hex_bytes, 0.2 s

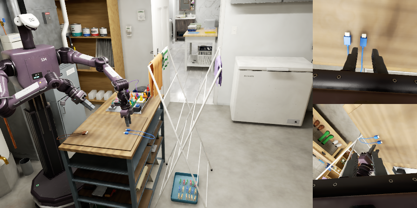R -418 593 1225, 67 74 2, -59 51 62, 29. L -221 782 1342, 8 100 -1, 21 0 98, 29. Base. Camera 848, -2 43 90, 100 4 0

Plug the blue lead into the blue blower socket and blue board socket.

7F87FE7FF7FB7FB800BD1804803803800800800BD0800800800
